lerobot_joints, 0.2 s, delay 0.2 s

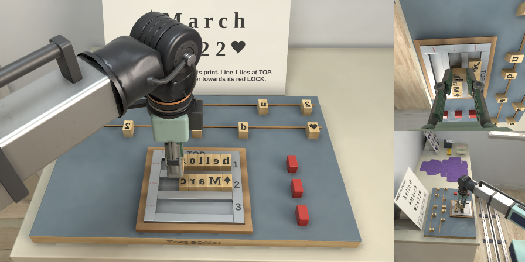R joints -49 92 108 108 0 -92 48, 495 509 92, 0 0 -100, -1 100 0, 27. Torso joints 606. Camera 551 103 584, -3 70 -72, 100 4 -1
{"j1.pos": -48.8, "j2.pos": 91.9, "j3.pos": 108.1, "j4.pos": 108.1, "j5.pos": -0.1, "j6.pos": -91.8, "j7.pos": 48.1, "grip.pos": 28, "t1.pos": 606.1}

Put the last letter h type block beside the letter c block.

{"j1.pos": -49.1, "j2.pos": 90.2, "j3.pos": 100.0, "j4.pos": 100.0, "j5.pos": 0.0, "j6.pos": -90.3, "j7.pos": 48.5, "grip.pos": 19, "t1.pos": 606.1}
